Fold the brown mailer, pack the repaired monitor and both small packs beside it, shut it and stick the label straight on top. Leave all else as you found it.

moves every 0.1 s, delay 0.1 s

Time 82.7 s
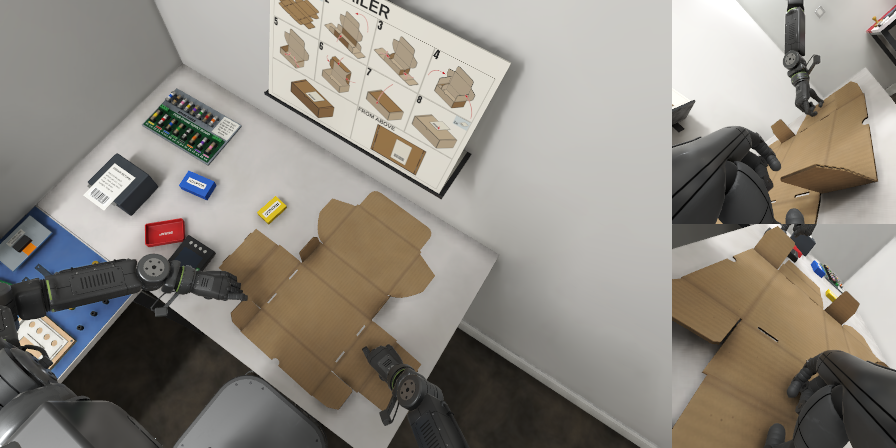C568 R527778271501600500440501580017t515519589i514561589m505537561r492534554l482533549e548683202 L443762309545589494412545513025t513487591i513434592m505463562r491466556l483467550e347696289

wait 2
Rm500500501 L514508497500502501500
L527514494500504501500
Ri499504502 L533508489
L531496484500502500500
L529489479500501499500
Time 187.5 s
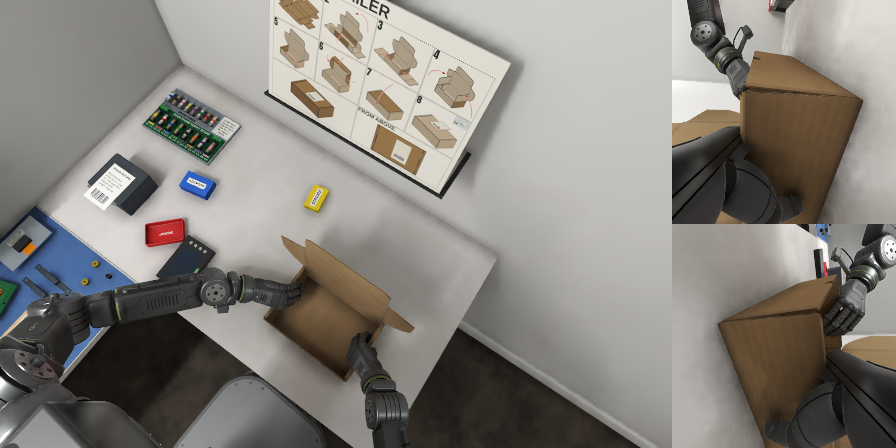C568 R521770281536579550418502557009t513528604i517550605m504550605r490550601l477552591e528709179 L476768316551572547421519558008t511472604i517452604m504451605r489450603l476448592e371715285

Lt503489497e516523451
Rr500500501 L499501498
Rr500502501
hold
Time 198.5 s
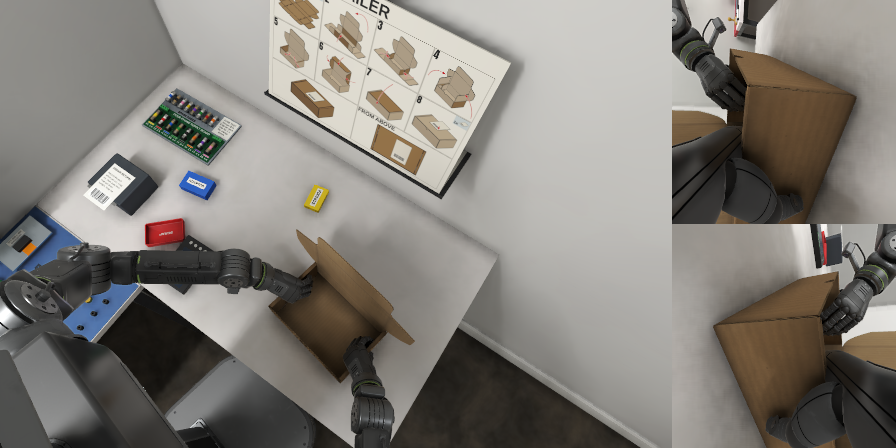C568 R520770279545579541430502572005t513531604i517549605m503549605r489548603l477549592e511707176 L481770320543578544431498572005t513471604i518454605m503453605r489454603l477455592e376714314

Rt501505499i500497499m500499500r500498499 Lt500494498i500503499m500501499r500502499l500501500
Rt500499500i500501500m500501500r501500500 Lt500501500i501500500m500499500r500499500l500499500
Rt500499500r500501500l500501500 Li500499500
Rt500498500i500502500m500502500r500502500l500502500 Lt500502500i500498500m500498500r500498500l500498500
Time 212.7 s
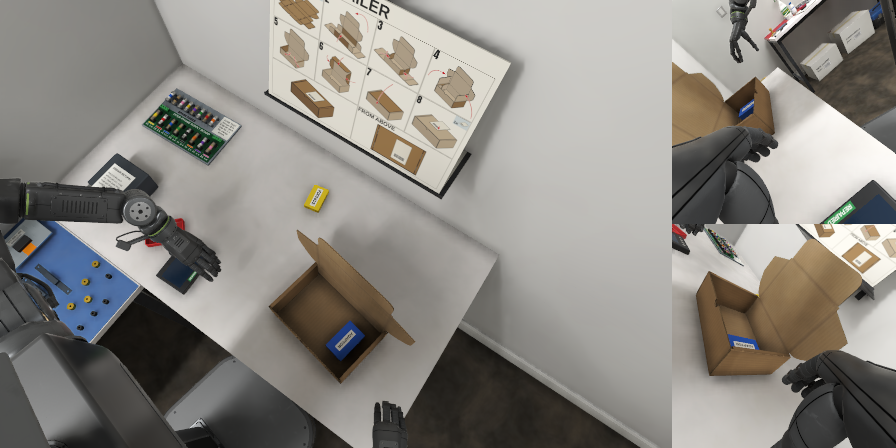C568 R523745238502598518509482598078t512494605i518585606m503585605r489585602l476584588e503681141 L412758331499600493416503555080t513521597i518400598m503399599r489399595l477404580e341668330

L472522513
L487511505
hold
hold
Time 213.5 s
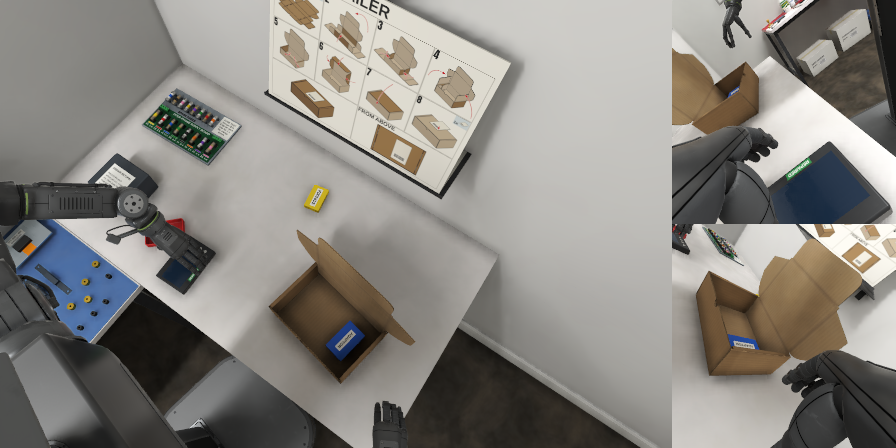C568 R523745238502598518509482598078t512494605i518585606m503585605r489585602l476584588e503681141 L405766335495599491415501553080t513521597i518400598m503399599r489399595l477404580e341674327

L501531498
L501523498
Lt500498501i500503502m500503502r500502502l499507505
Lt500492505i500508505m500509505r500508505l500511508
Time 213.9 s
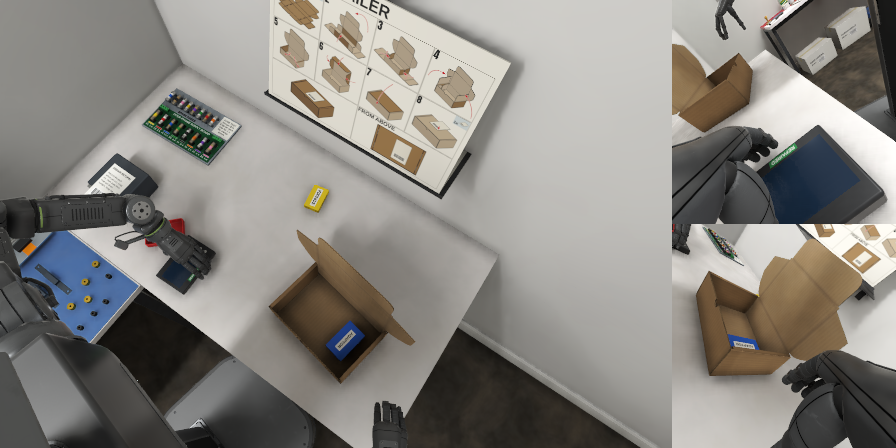C568 R523745238502598517509482598078t512494605i518585606m503585605r489585602l476584588e503681141 L405774334495599491416501553080t513521597i518401598m503400599r489399596l477406581e343682324

Lt500488506i500512507m500512506r500512507
Li500512506m500512505r500512505
Lt500492503i500512503m500511502r500512502l500504502
Lt500494502i500502501m500498499r500504501l499500500
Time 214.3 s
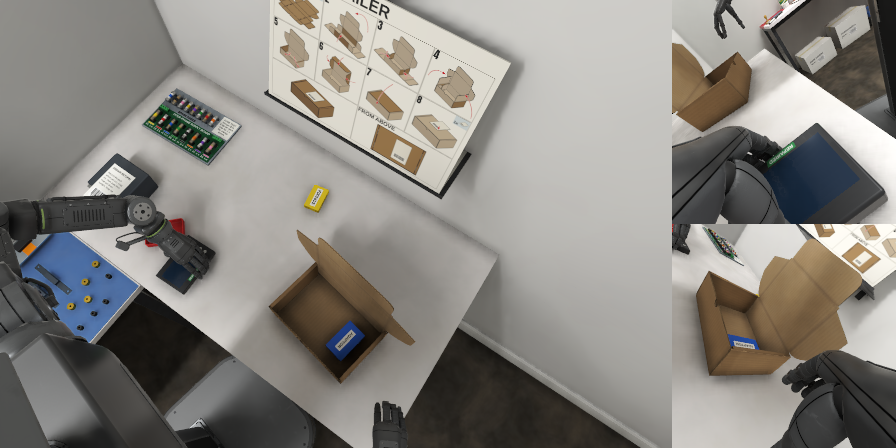C568 R523745238502598518509482598078t512494605i518585606m503585605r489585602l476584588e503681141 L405774334495599491416501554080t513513602i518411604m503413605r489413602l477415587e343683324

Lt500483504i499505501m500498499r500502500
Lt500472505i499507502m501500500r500499500
Lt500473504i499512503m500504501r500504501l500498499
Lt499473504i500517505m500508502r501507502
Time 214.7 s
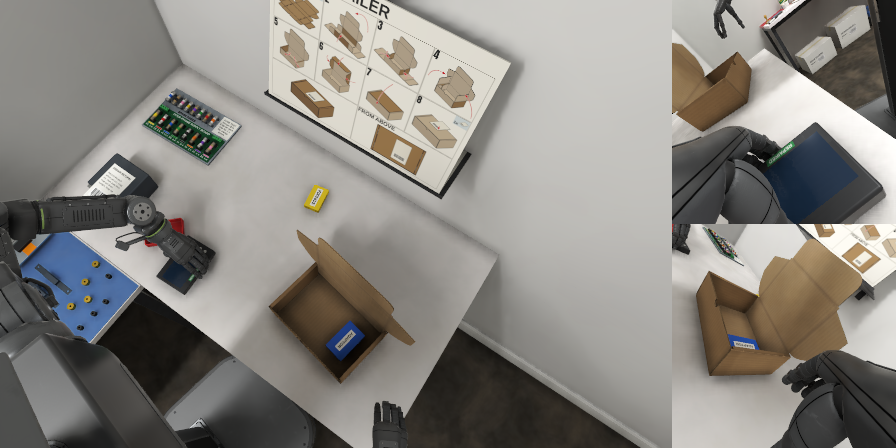C568 R523745238502598518509482598078t512494605i518585606m503585605r489585602l476584588e503681141 L405774334495599491416500554080t513509604i517409603m503410604r489411601l476413587e343682324

Li500518505m500509502
hold
Lm500507501r500505501l500501501
hold
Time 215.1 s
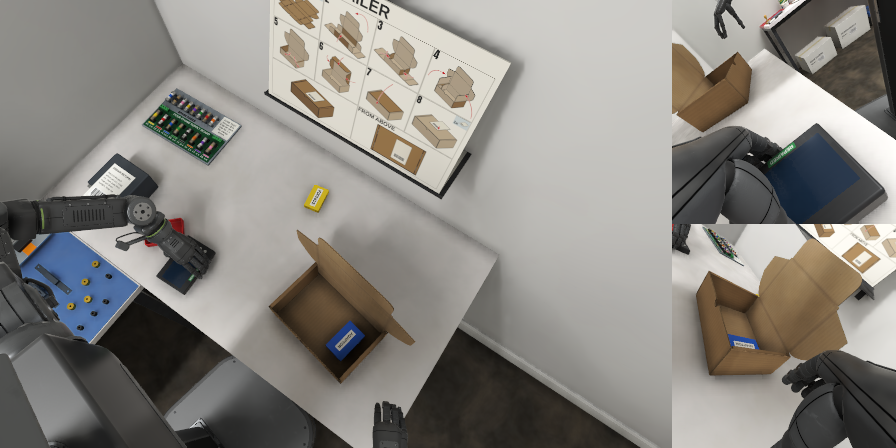C568 R523745238502598518509482598078t512494605i518585606m503585605r489585602l476584588e503681141 L405774334495599491416501554080t513512603i518410604m503412605r489413602l476413586e343682324

L499500500i500516504m500505501
L499496500
L499488500
L499474500
L500464500
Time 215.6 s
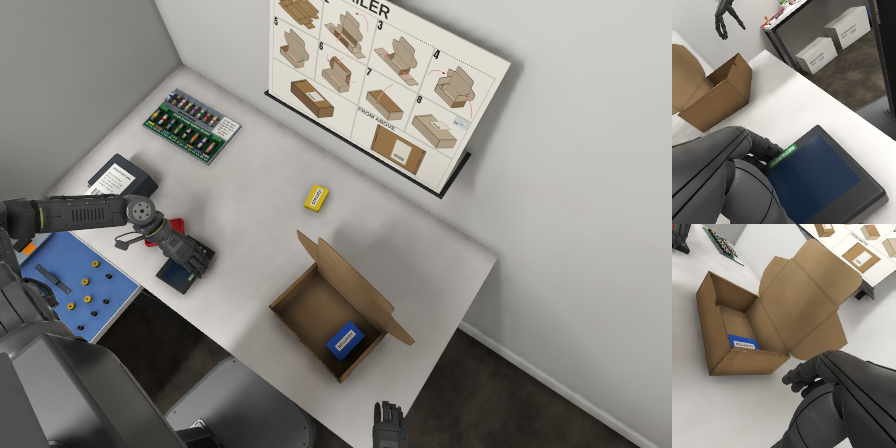C568 R523745238502598517509482598078t512494605i518585606m503585605r489585602l476584588e503681141 L405772335495599491416501554080t513511603i518412605m503412606r489412602l476414587e342679325

L500469499i499509502m500508500r501505501l500499499
Lt501486500i499503500m500505500
Lt501492499i500502500m500504500r500501500
Lt500520497i500489497m500500499r500501499l500501501
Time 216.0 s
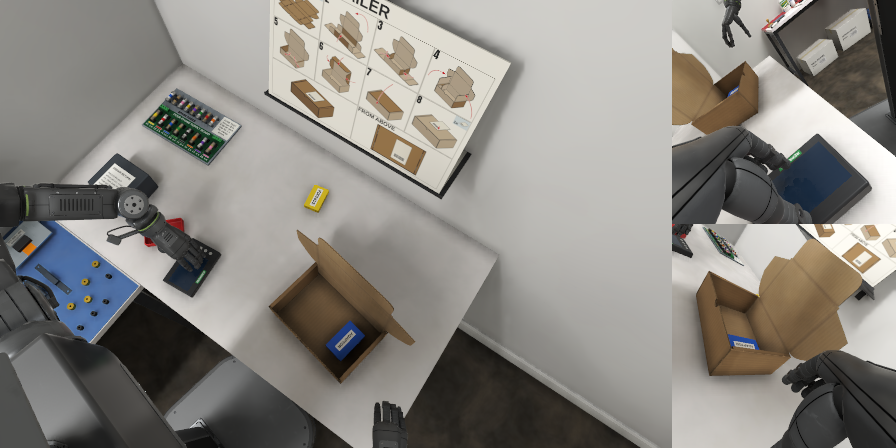C568 R523745238502598518509482598078t512494605i518585606m503585605r489585602l476584588e503681141 L405764335495599491416500554045t513482607i517429608m503419606r490417603l477413586e341671328

Li501487497l500505503
Li500487497
Lt500514498i500489497m500493500r500494500l500499500
L501500499t500513497i500487496m500488499r500490498l500493496
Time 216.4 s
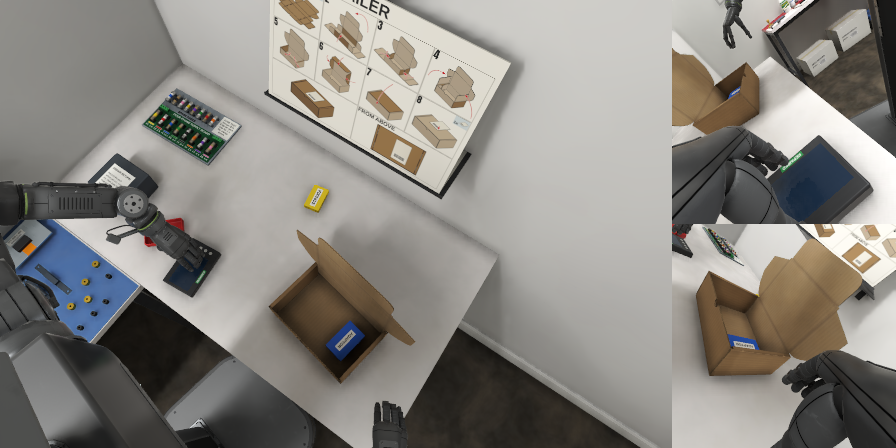C568 R523745238502598517509482598078t512494605i518585606m503585605r489585602l476584588e503681141 L405763335495599491416500554069t512502605i517422607m503419605r490418602l477417588e341671328

Lt500516494i500482492m500484495r500484495l500488492
L502499498500499500500t498514493i500483492m500487494
L502499498m500491495r500490495
L502499498t500505497i501491495l500496497
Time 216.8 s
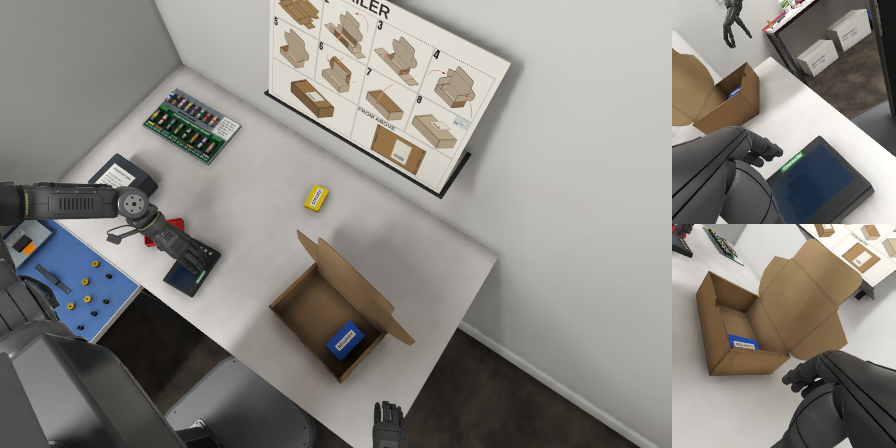C568 R523745238502598517509482598078t512494605i518585606m503585605r489585602l476584588e503681141 L406763334495599491415500553080t512519599i517406602m503402600r490402598l477406581e341671328

L502500498500499500500i501493495l500497497
L502500498i501494496
L502500498500499500500t501500500
L502500498500499500500i500496497
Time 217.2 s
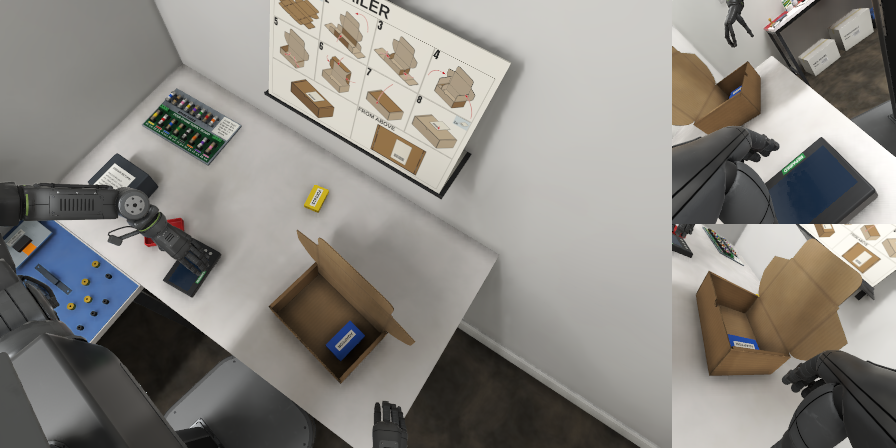C568 R523745238502598518509482598078t512494605i518585606m503585605r489585602l476584588e503681141 L407763334495599491415500552080t512522597i518401600m503399599r490399596l477404580e341672328

L502499498
L502499498500499500500
L502499498i500497497
L502500498500499500500
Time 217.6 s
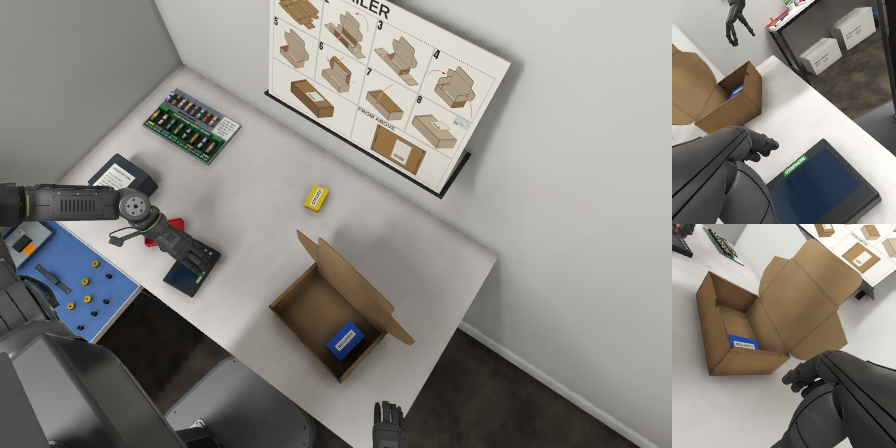C568 R523745238502598517509482598078t512494605i518585606m503585605r489585602l476584588e503681141 L407763334495599491414500551080t513521597i518401599m503399599r490399596l477404580e341672328

L502500498500499500500
L502500499
L502500499500499500500
L502500498
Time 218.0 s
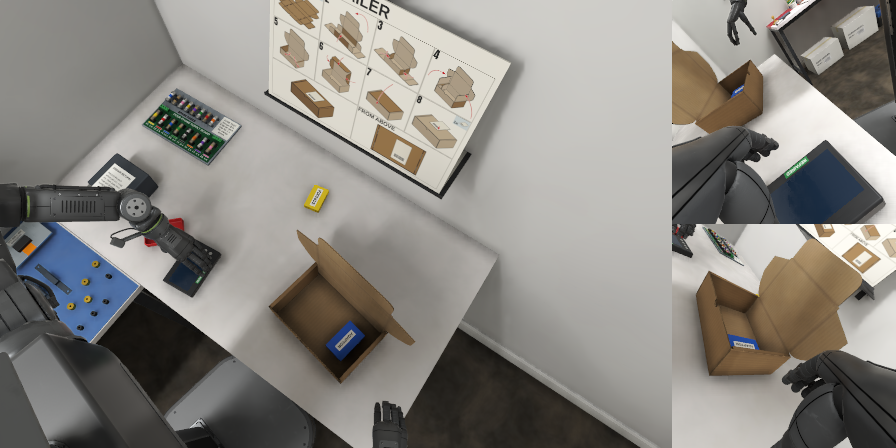C568 R523745238502598518509482598078t512494605i518585606m503585605r489585602l476584588e503681141 L408763333495599491414500551080t513521597i517401599m503399599r490399596l477404580e341673328

L502500498500499500500
L502499498500499500500
L502499499
L502499499500499500500
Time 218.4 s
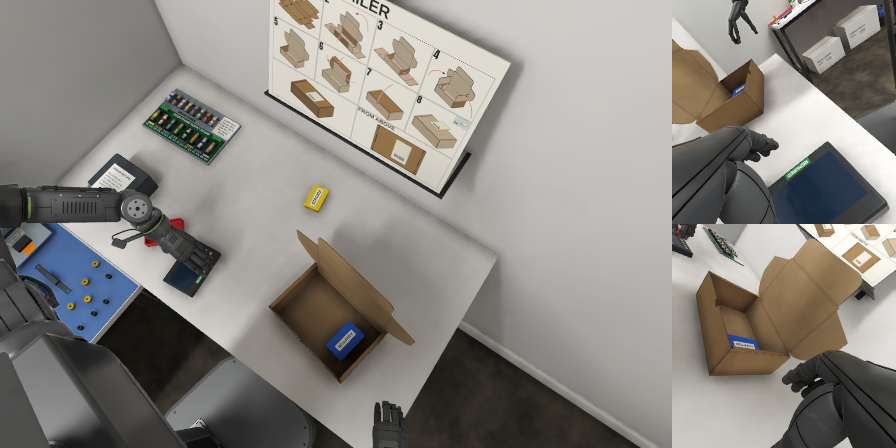C568 R523745238502598517509482598078t512494605i518585606m503585605r489585602l476584588e503681141 L409763333495599491413500550080t513521597i517401599m503399599r490399596l477404580e341673328

L502500498
hold
hold
hold
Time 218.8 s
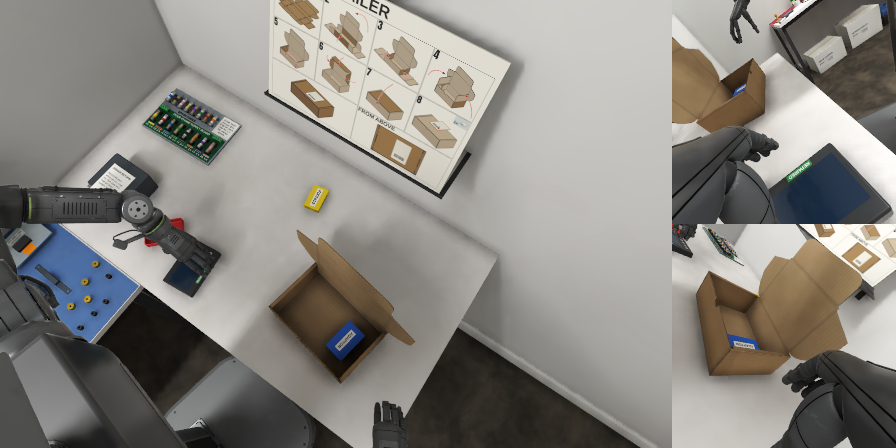C568 R523745238502598517509482598078t512494605i518585606m503585605r489585602l476584588e503681141 L410763332495599490413500549080t513521597i517401599m503399599r490399596l477404580e341673328

L500499500
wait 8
L499511499
L500522499500499500500
L500530499
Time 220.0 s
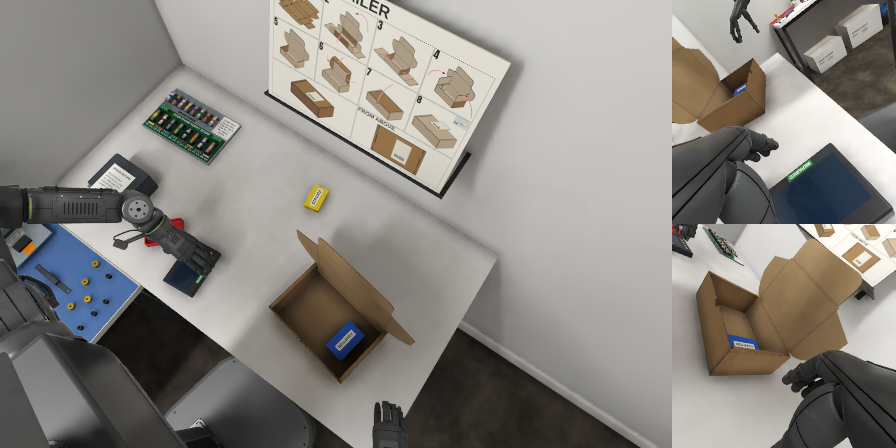C568 R523745238502598518509482598078t512494605i518585606m503585605r489585602l476584588e503681141 L410765333495599491413500549080t513521597i517401599m503399599r490399596l477404580e341676327

L500531499
L500523499
L500512499501500500500t500498501i500506503m500503502r500503502l499507505
Lt500492505i500515506m500509505r500509505l499511508
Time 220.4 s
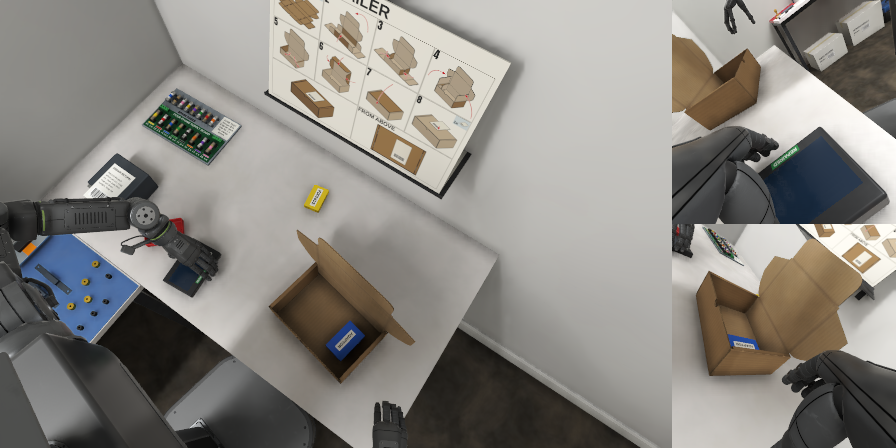C568 R523745238502598517509482598078t512494605i518585606m503585605r489585602l476584588e503681141 L410774333495599490412500548080t513521597i517401599m503399599r490399596l477404580e343684323

Lt500488506m500513506r500512506
Li500504501m500513504r500512505
Lt500495502m500511502r500511502l500503502
Lt500488504i500505501m500498499r500505501l500501500
